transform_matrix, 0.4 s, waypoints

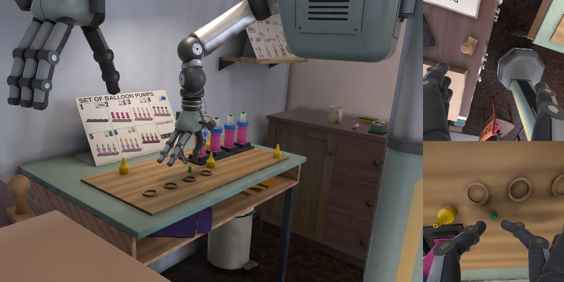R 469 -196 54, 0 0 -100, 23 97 0, 22, tips 0 -21 145, 23 102 129, 0 19 147, -23 99 133. L 333 354 323, 0 0 -100, 0 -100 0, 126, tips 0 76 145, 23 -74 147, 0 -74 147, -23 -74 147. Base. Camera -74 724 398, 44 -86 -26, -88 -47 5
right matrix: -0.974 0.227 -0.001 0.469 0.227 0.974 -0.005 -0.196 0.000 -0.005 -1.000 0.054; gripper: 0.022; thumb: 0.000 -0.021 0.145; index: 0.023 0.102 0.129; middle: 0.000 0.019 0.147; ring: -0.023 0.099 0.133
left matrix: 1.000 0.001 -0.002 0.333 0.001 -1.000 -0.001 0.354 -0.002 0.001 -1.000 0.323; gripper: 0.126; thumb: 0.000 0.076 0.145; index: 0.023 -0.074 0.147; middle: 0.000 -0.074 0.147; ring: -0.023 -0.074 0.147
base: 0.000 0.000 0.000

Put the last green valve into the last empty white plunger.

right matrix: -0.974 0.226 0.000 0.469 0.226 0.974 -0.004 -0.195 0.000 -0.004 -1.000 0.048; thumb: 0.000 -0.020 0.145; index: 0.023 0.102 0.130; middle: 0.000 0.020 0.147; ring: -0.023 0.102 0.129
left matrix: 1.000 0.001 -0.002 0.333 0.001 -1.000 0.000 0.354 -0.002 0.000 -1.000 0.323
